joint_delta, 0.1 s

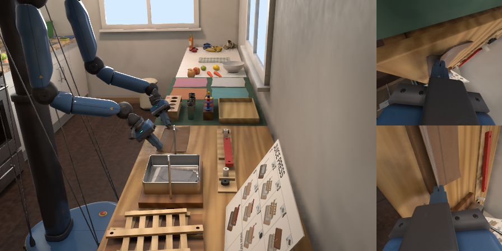R joints -21 -9 84 -22 -39 -53, 481 -118 31, 64 0 -77, 77 -5 64, 2. L joints 11 2 67 56 -60 37, 498 133 31, 42 -65 -64, 81 -5 58, 2. Torso joints 842. Base. Camera 662 -1465 709, -3 92 -40, 100 2 -3

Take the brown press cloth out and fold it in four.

R500500488495515508498 L500499488510512482498
